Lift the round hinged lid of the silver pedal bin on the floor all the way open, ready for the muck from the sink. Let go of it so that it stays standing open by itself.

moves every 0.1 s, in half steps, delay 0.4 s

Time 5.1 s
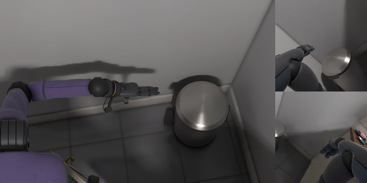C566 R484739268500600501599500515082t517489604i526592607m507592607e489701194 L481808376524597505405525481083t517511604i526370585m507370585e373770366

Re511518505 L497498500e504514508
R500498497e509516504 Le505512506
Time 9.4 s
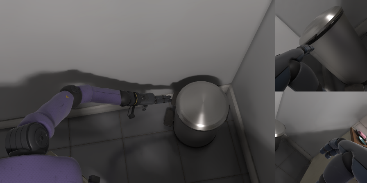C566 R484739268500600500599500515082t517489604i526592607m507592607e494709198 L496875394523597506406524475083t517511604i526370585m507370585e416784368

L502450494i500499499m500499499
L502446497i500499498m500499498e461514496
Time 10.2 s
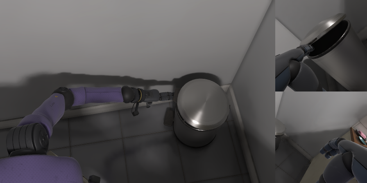C566 R484739268500600500599500515082t517489604i526592607m507592607e494709198 L502859392523597506406524476083t517511604i526371584m507371584e407788367

L559410484500504493500i500505507m500505507
L567414482500504493500
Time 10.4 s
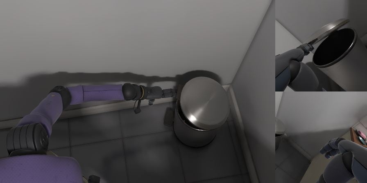C566 R484739268500600500599500515082t517489604i526592607m507592607e494709198 L505849391524597506406525476083t517511604i526370583m507370583e405787368

L573424479502504494500i500499499m500499499
L579430476503504492500i500494492m500494492
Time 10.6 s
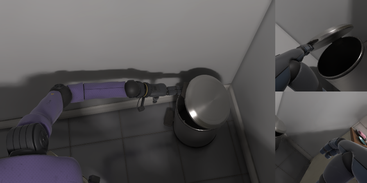C566 R484739268500600500599500515082t517489604i526592607m507592607e494709198 L509841390526596507406527477083t517511604i526370584m507370584e406785369

L585438475503504492500i500495493m500495493
L589444473502502494500i500495493m500495493
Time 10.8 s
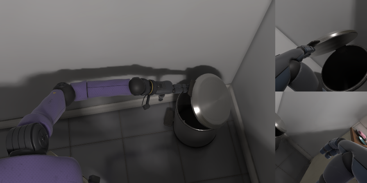C566 R484739268500600500599500515082t517489604i526592607m507592607e494709198 L518830388529596506407529479083t517511604i526374590m507374590e409784370

L593452471502502494500i500495493m500495493
L593462471502502494500i500495493m500495493
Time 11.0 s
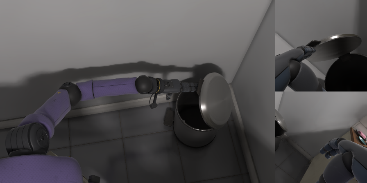C566 R484739268500600500599500515082t517489604i526592607m507592607e494709198 L526822386531595507407531480083t517511604i526375590m507375590e415783370

L589470473i500497496m500497496
L579478473501502498500i500501501m500501501
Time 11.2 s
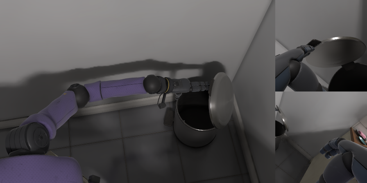C566 R484739268500600500599500515082t517489604i526592607m507592607e494709198 L533817384533594507408533481083t517511604i526371586m507371586e423782368

L565484478501502498500i500505507m500505507
L549490484i500506508m500506508
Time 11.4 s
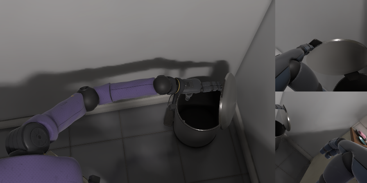C566 R484739268500600500599500515082t517489604i526592607m507592607e494709198 L546812381535593507408536482083t517511604i526368581m507368581e433781364

L531494488i500503504m500503504
L513496492
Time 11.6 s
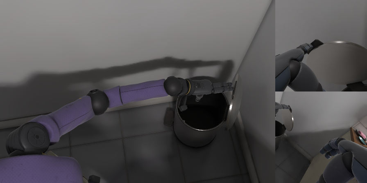C566 R484739268500600500599500515082t517489604i526592607m507592607e494709198 L556809378536593507409536482083t517511604i526366579m507366579e443778360

Li500499499m500499499
hold
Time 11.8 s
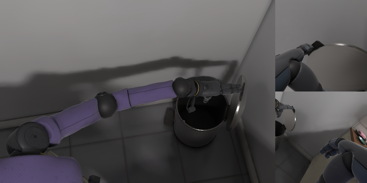C566 R484739268500600500599500515082t517489604i526592607m507592607e494709198 L563808376536593507409537483083t517511604i526369583m507369583e451774355

Li500499499m500499499
Li500499498m500499498
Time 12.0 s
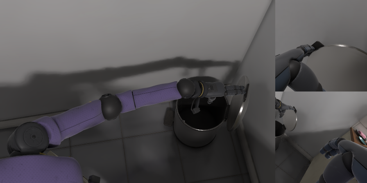C566 R484739268500600500599500515082t517489604i526592607m507592607e494709198 L566808376536593507409537483083t517511604i526371586m507371586e456771352

Li500499498m500499498
L494494498
hold
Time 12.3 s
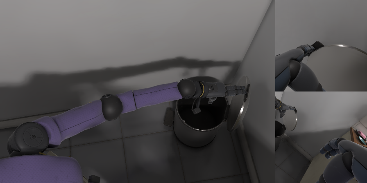C566 R484739268500600500599500515082t517489604i526592607m507592607e494709198 L566809375536593507409537483083t517511604i526370585m507370585e457771352

Li500500501m500500501
hold
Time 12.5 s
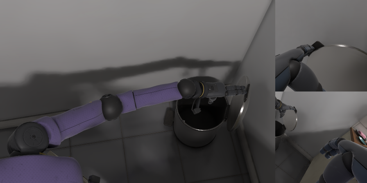C566 R484739268500600500599500515082t517489604i526592607m507592607e494709198 L566809375536593507409537483083t517511604i526370584m507370584e457771352

hold
L481482496i500501501m500501501
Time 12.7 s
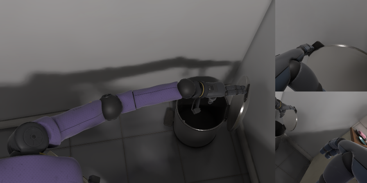C566 R484739268500600500599500515082t517489604i526592607m507592607e494709198 L566808376536593507409537483083t517511604i526370583m507370583e456771352

L465470494
L445464494
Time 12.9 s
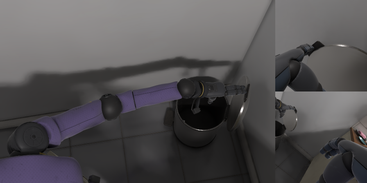C566 R484739268500600500599500515082t517489604i526592607m507592607e494709198 L565808376536593507409537483083t517511604i526369583m507369583e456771352

L430462491
L419464493
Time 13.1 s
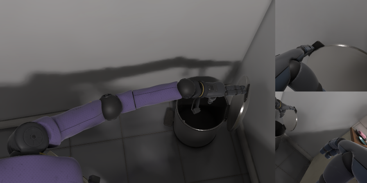C566 R484739268500600500599500515082t517489604i526592607m507592607e494709198 L565808375536593507409537483083t517511604i526370584m507370584e456771352

L417464492
L429472493
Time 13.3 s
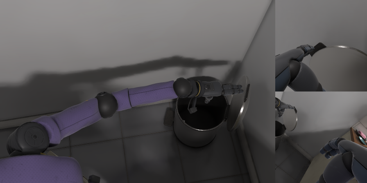C566 R484739268500600500599500515082t517489604i526592607m507592607e494709198 L561805375536593507409537483083t517511604i526370585m507370585e452774355

L448480494
L472488494
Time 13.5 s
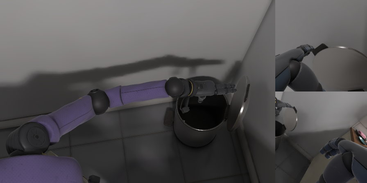C566 R484739268500600500599500515082t517489604i526592607m507592607e494709198 L553801374536593507409537483083t517511604i526370585m507370585e444777360

L490492497
hold
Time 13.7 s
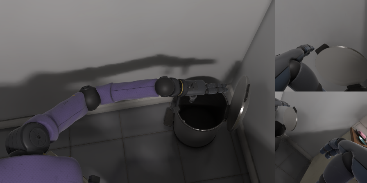C566 R484739268500600500599500515082t517489604i526592607m507592607e494709198 L544798373537593508409537483083t517511604i526370585m507370585e435779364

hold
hold
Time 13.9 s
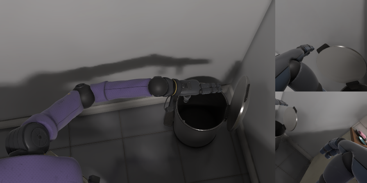C566 R484739268500600500599500515082t517489604i526592607m507592607e494709198 L539796373537593507409537483083t517511604i526370585m507370585e430780367

hold
hold
L501496498
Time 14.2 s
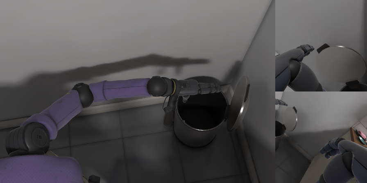C566 R484739268500600500599500515082t517489604i526592607m507592607e494709198 L539796373536593507409537483083t517511604i526370585m507370585e429780368

hold
hold
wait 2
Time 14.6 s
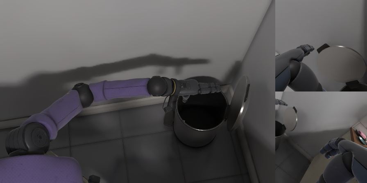C566 R484739268500600500599500515082t517489604i526592607m507592607e494709198 L539796373536593507409537483083t517511604i526370585m507370585e429780368

hold
hold
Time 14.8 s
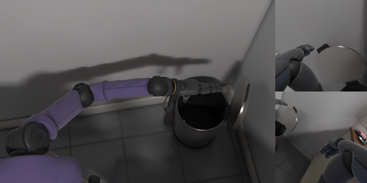C566 R484739268500600500599500515082t517489604i526592607m507592607e494709198 L539796373536593507409537483083t517511604i526370585m507370585e429780368

hold
hold
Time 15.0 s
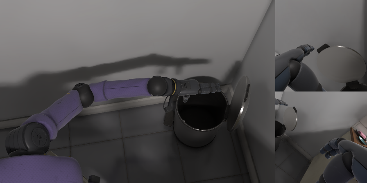C566 R484739268500600500599500515082t517489604i526592607m507592607e494709198 L539796373536593507409537483083t517511604i526370585m507370585e429780368

hold
hold
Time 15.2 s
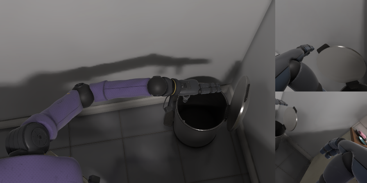C566 R484739268500600500599500515082t517489604i526592607m507592607e494709198 L539796373536593507409537483083t517511604i526370585m507370585e429780367

hold
hold
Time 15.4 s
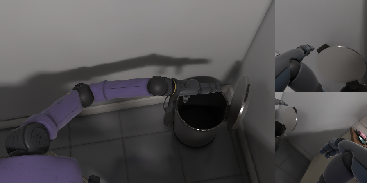C566 R484739268500600500599500515082t517489604i526592607m507592607e494709198 L539796373536593507409537483083t517511604i526370585m507370585e429780367

done
